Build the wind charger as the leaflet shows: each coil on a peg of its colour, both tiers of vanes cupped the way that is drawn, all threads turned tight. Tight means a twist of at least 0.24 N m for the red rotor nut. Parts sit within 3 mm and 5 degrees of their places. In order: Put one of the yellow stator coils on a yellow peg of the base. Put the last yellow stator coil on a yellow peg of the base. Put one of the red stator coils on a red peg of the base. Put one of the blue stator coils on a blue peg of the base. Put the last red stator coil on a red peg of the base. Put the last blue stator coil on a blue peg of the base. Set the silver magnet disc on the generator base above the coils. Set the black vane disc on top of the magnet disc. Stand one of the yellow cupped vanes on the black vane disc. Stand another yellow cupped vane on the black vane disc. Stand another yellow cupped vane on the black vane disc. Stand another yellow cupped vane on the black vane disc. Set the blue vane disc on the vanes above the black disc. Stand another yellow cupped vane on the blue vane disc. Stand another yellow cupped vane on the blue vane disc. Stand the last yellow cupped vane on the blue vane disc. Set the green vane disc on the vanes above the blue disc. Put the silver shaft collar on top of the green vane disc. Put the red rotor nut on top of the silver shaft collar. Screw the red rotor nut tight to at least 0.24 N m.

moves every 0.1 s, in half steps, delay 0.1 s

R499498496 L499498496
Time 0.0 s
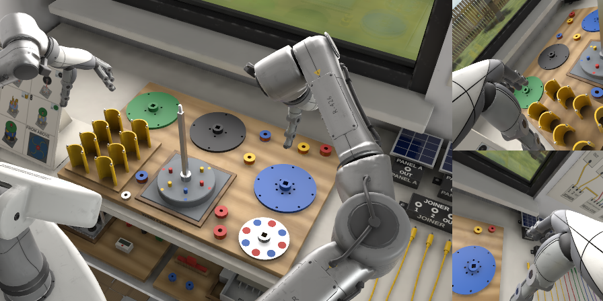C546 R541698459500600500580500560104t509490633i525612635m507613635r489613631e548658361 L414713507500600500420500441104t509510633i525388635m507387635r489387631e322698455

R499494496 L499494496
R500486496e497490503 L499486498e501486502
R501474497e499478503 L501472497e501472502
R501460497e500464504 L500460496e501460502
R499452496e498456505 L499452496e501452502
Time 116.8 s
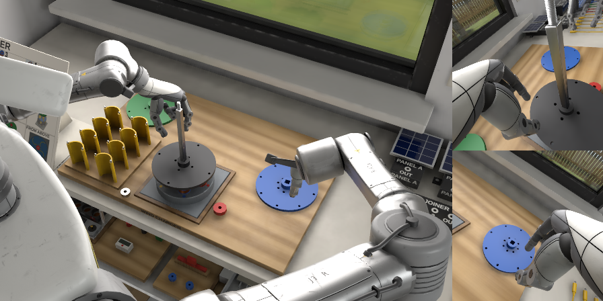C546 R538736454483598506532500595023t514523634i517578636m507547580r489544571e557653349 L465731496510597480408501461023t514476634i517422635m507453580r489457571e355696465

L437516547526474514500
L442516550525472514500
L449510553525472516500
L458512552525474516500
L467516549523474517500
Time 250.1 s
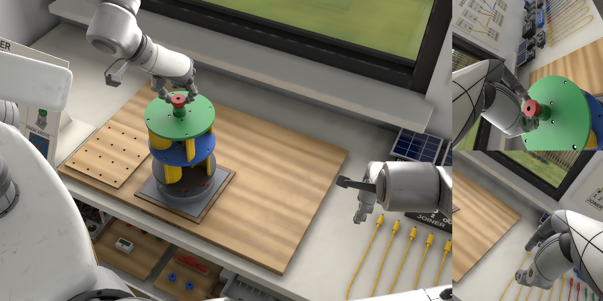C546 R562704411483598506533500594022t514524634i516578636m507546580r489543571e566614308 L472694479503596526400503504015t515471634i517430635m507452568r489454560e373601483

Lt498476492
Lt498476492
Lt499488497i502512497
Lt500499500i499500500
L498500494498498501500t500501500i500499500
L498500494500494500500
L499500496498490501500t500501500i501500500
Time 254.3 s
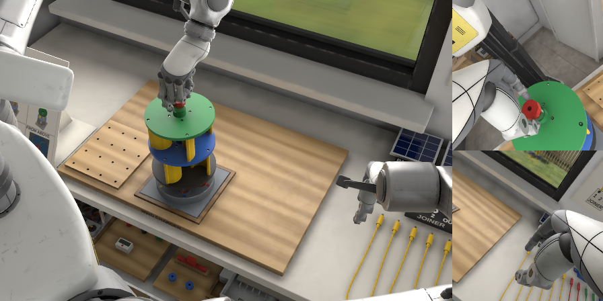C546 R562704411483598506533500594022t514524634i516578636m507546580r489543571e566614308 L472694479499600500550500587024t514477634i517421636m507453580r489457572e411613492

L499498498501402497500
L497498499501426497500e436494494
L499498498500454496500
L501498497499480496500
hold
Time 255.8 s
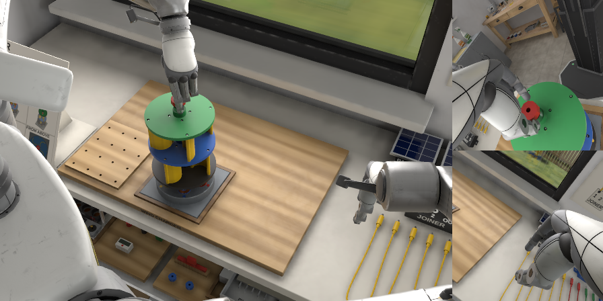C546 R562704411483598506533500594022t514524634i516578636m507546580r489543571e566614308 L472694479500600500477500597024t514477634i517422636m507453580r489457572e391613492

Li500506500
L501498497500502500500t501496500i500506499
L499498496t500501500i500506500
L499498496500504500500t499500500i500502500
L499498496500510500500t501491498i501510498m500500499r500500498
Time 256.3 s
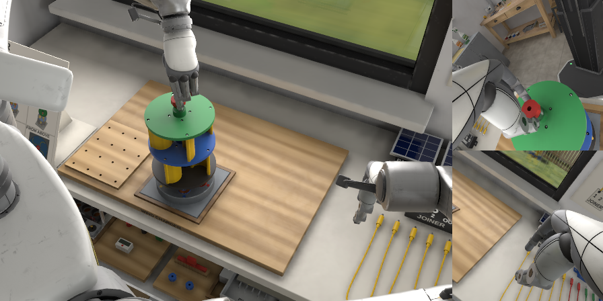C546 R562704411483598506533500594022t514524634i516578636m507546580r489543571e566614308 L472694479500600500478500598018t514474634i516428636m507453580r489457572e392613492

L499498498500520500500t502480495i503518494m500500496r500500497
L499498498500536500500t502475492i503523491
L499498498502556499500t502476493m500500496r500500497
L499498496502580499500t502476493i504524491m500500497r500500497
L499498496503598501500t502476493i504524492m500500497r500500497e587498499
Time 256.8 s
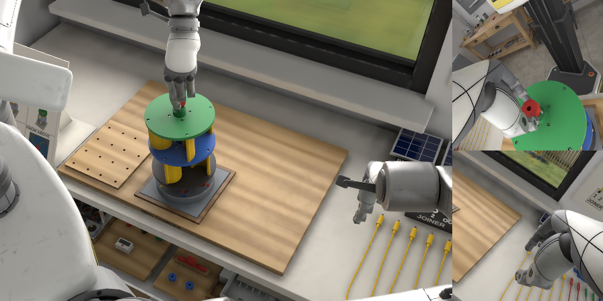C546 R562704412484598506533500594022t514524634i516578636m507546580r489543571e566614308 L472694479501600500510499599014t515471634i516430635m507453576r489457568e398613492

L499498498501606502500t502476493m500500497r500499497
L499498498501608502500t502476493m500500497r500499497
L497498499501610502500t502477493m500500497r500499497e574486487
L497498499503610501500t501477493m500500497r500499497
L499498498503610501500t501477493m500499497
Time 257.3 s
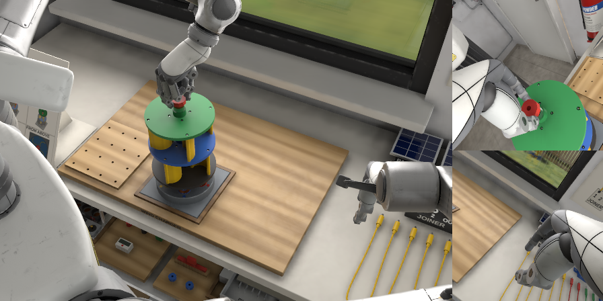C546 R562704411483598506533500594022t514524634i516578636m507546580r489543571e566614308 L472694480501600500586499551014t515471634i516429635m507453571r489456563e417612491

L499498498503608501500t501477493r500499498
L499498498502610499500t501477493m500499498r500499499e525472486
L500498500502610499500t501477493m500499499r500498499
L500498500503608501500t501477493
L500498500501608502500t501477493
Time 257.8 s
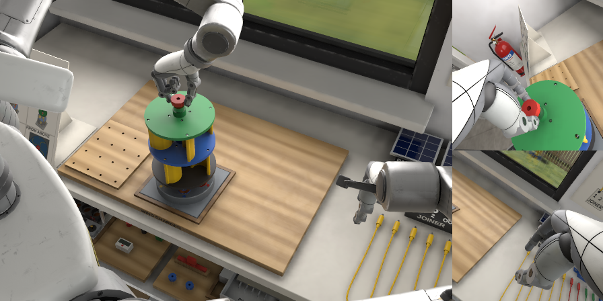C546 R562704411483598506533500594022t514524634i516578636m507546580r489543571e566614308 L472694480501600499591499458014t515471634i516429635m507452568r489454561e423605488

L500498500500608500500t501477493e469474497
L500498500499608498500t501477493
L499498498501608497500t501477493
L501498497502608499500t501477493
L501498497500608500500t500477493e406492501
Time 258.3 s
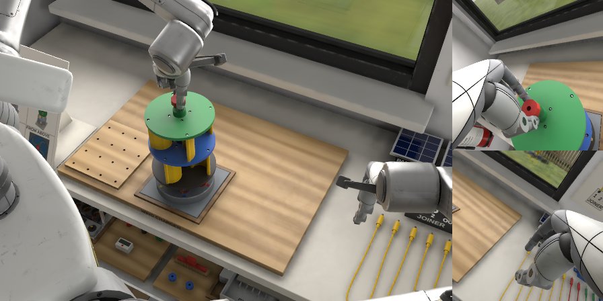C546 R562704411483598506533500594022t514524634i516578636m507546580r489543571e566614308 L472694480500600499518499402015t515471634i516429635m507451568r489453560e412600488

L501498497500608500500t500477493
L501498497499608498500t500477493
L501498497499606498500t500477493
L500498496499600498500t500476493e402514483
L500500496497596499500t500476493
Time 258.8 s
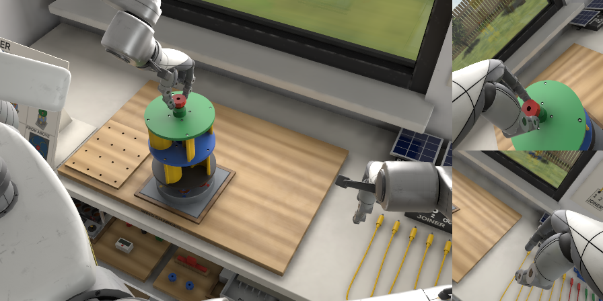C546 R562704411484598506533500594022t514524634i516578636m507546580r489543571e566614308 L472694480499600500431499428015t515472634i516430635m507451568r489453560e385601487

L500498496497582499500t500476493
L500498496499564498500t500477493
L500498496499540498500t500476492
L500498496499518498500t500476492
Lt500476492
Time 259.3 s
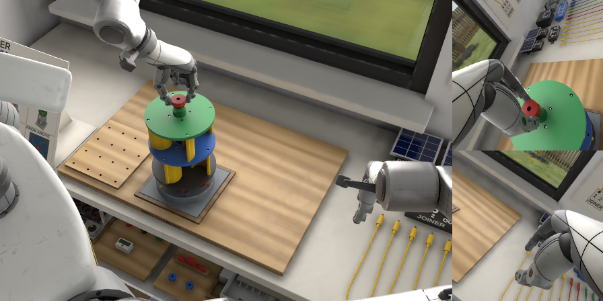C546 R562704412484598506533500594022t514524634i516578636m507546580r489543571e566614308 L473694480499600500403499477015t515472634i516430635m507451568r489453560e372604484

Lt500476492
Lt500477493i504523492
Lt500489498i502511497
Lt500500501i500500501
L500498496500496500500t500501500i500499500
L501498497500494500500
L499500498500486500500t500500499i500499499
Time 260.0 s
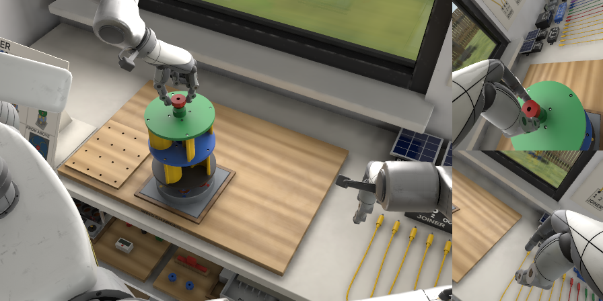C546 R562704411484598506533500594022t514524634i516578636m507546580r489543571e566614308 L473694480500600499403499475018t514474634i516428636m507451568r489453560e371604484

L499500496500472500500t500500499
L499500496501450502500t499504500i500494500m500500501r500501501
L499498498501424502500t499505500i500493500m500501506r500502505
L500496500503406501500t499504500i500493500r500503507
L502496499504394499500t500500501i500498500m500500506r500503507
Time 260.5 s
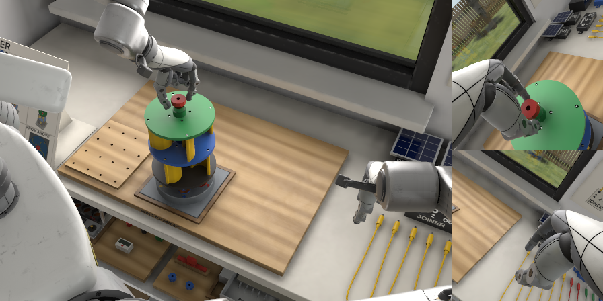C546 R562704411484598506533500594022t514524634i516578636m507546580r489543571e566614308 L472694480499600498422498438025t514478634i516422635m507452571r489455563e376603485

L501496497504388500500t500498500m500500506r500501506
L499498498503386501500i500502500m500500506
L499498498501386504500m500500502e633500508
L497500497501388504500m500500502r500500501e625500498
L497498497501388504500
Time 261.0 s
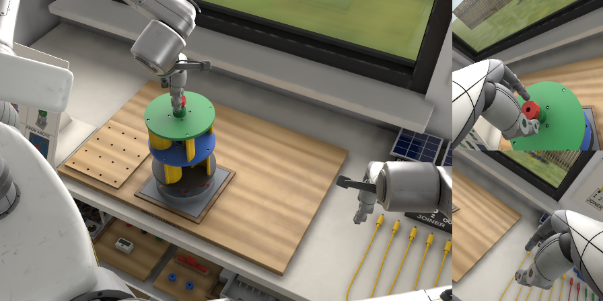C546 R562704411483598506533500594022t514524634i516578636m507546580r489543571e566614308 L473694480501600499508499400024t514477634i516422635m507452578r489456571e404601489

L496498495501386502500e586516495
L496498495499388503500m500500501
L497500497499388503500
L497500497499386503500e534534504
L497500497498386501500
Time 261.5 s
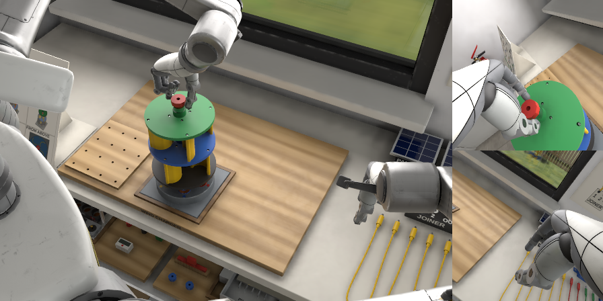C546 R562704411483598506533500594022t514524634i516578636m507546580r489543571e566614308 L472694480501600500588500452023t514477634i516422635m507453580r489456571e422605488

L497498497500388500500
L497498497500388500500e489530511
L497498497498388501500
L499500496497388499500
L499500496499388498500
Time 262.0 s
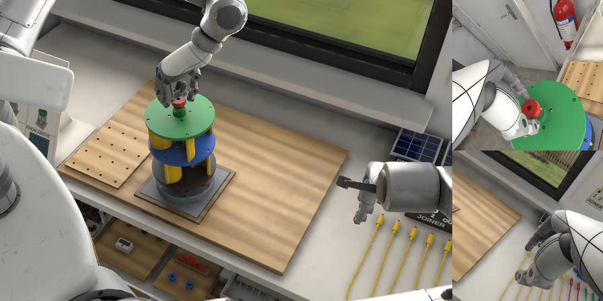C546 R562704411483598506533500594022t514524634i516578636m507546580r489543571e566614308 L472694480499600501588500547023t514477634i516422635m507453580r489456571e420612491

L499498498499388498500
L499498498499386496500
L499498498499386496500
L499498496499386496500
L499496498499386498500e405492491
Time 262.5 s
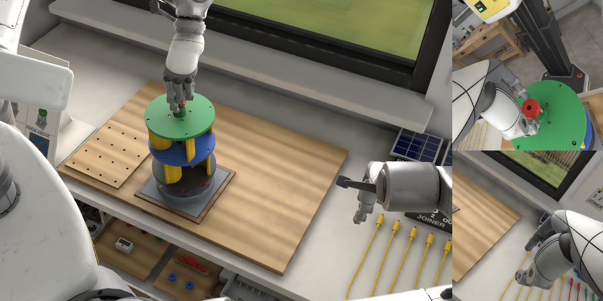C546 R562704411483598506533500594022t514524634i516578636m507546580r489543571e566614308 L472694479499600501509499600023t514477634i516422635m507453580r489456571e402616493

L499496498499396498500
L501496497499420496500
L500498496499446496500
hold
L499498498501492497500
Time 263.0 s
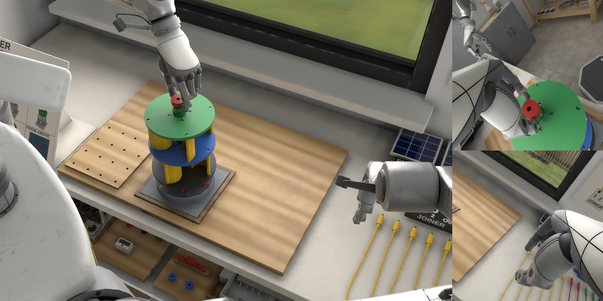C546 R562704411484598506533500594022t514524634i516578636m507546580r489543571e566614308 L472694479499600500441500581023t514477634i516422635m507453580r489456571e383614490

hold
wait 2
Li500501500
Lt501496500i500505500
L500498496
Li500505500
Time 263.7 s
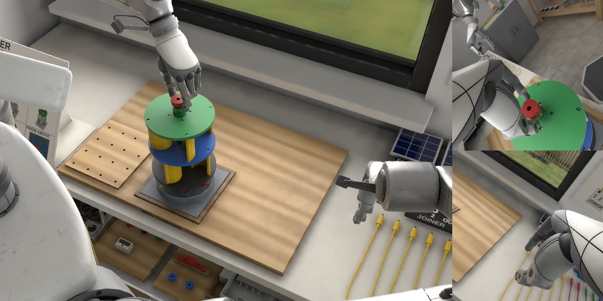C546 R562704411484598506533500594022t514524634i516578636m507546580r489543571e566614308 L472694479500600500440500580022t514476634i516423635m507453580r489456571e381614490

Lt500501500i500505500
L499496496500504500500i500505500
L499496496500510500500i500506500
L499498496500518500500t501494499i501506498
L499498496500536500500t501486497i502512496m500500497r500500497
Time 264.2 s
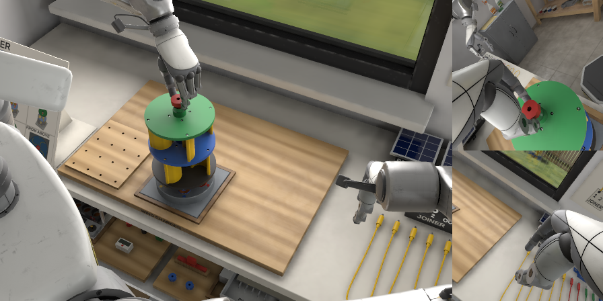C546 R562704411483598506533500594022t514524634i516578636m507546580r489543571e566614308 L473694479500600500443500582019t514476634i516428636m507453580r489456571e382614490

L499498496500556500500t502481496i503517494
L497498497501580502500t502482496m500500496r500500497e582506514
L497498497503598501500t502482496i503518495m500500497r500500497
L499498496501608502500t501481495i503519494m500500497r500500497
L499498496501610502500t501480495i503521493m500500497r500500497
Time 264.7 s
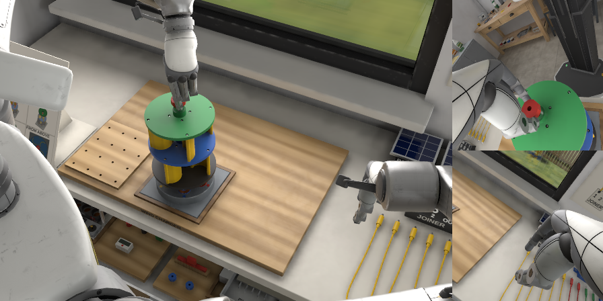C546 R562704412484598506533500594022t514524634i516578636m507546580r489543571e566614308 L472694479501600500496500600016t515473634i516429635m507452576r489456567e396615493

L497498497501610502500t502477494i504523492m500500497r500499497e595498496
L497498499503608501500t502477493m500500497r500499497
L497498499503608501500t502477493m500500497r500499497
L497498499501608502500t502477493i503524491m500500497
L498498501501610502500t502477493m500500497r500499498e555480486
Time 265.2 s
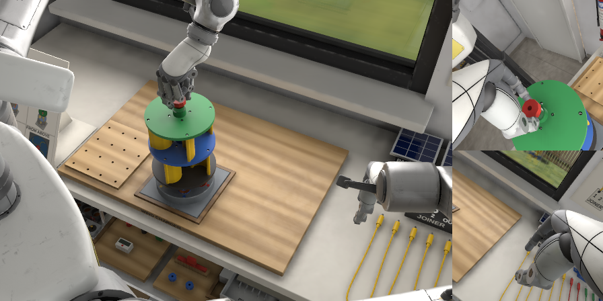C546 R562704411483598506533500594022t514524634i516578636m507546580r489543571e566614308 L472694479501600500580499561016t515473634i518429636m507452571r489455562e416615492

L498498501502610499500t502477493m500499498
L500498500502608499500t502478494i503523492m500499498r500498499
L500498500502608499500t502477493i503524491
L501498502502608499500t502478493e501470491
L503498501502608499500t502477493
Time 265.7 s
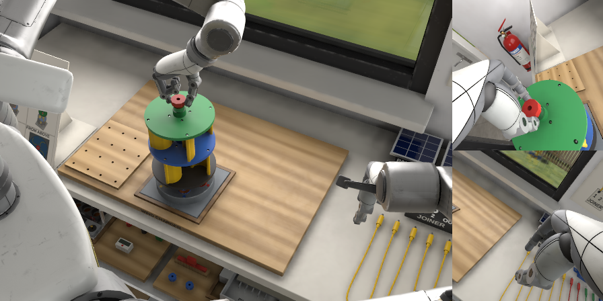C546 R562704411483598506533500594022t514524634i516578636m507546580r489543571e566614308 L472694479500600499595500469016t515473634i518429635m507451568r489453560e422609489

L502498499500610500500t502477493
L502498499500610500500t502477494
L502498499499608498500t502477494e436478501
L503498497499608498500t502477494
L503498497499610498500t503477493i504523492
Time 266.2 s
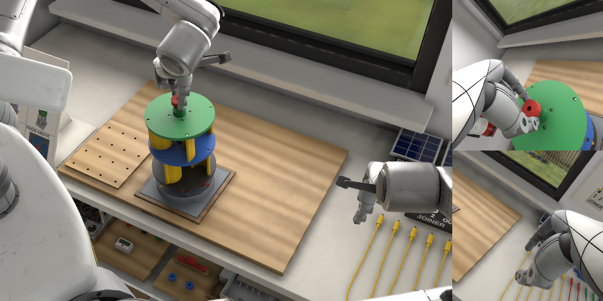C546 R562704411483598506533500594022t514524634i516578636m507546580r489543571e566614308 L472694480499600500529500404016t515473634i516430635m507451567r489453560e413603489

L503498497499610498500t502477493
L502498495499610498500t502477493e381506491
L502498495499608498500t502477493
L502498493499602498500t502477493
L500498494499596498500t502477493
